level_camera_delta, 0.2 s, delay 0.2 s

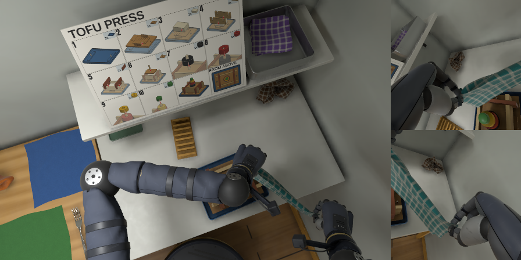R 345 863 23, 2 100 5, 32 -5 94, 0, tips 16 40 123, 16 54 124, 7 45 63, -10 43 56, -22 42 51. L 167 863 158, 3 100 5, -56 6 -83, 0, tips 15 -40 123, 17 -54 124, 7 -45 63, -10 -43 56, -22 -42 51. Base. Camera 1180, 1 96 30, 100 -1 0

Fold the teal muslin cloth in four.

R472490519502484500501t501509497i501492497m500500500r500500500l500500501 L447491477501490500500t500491497i501508497m500501501r500500500l501501501
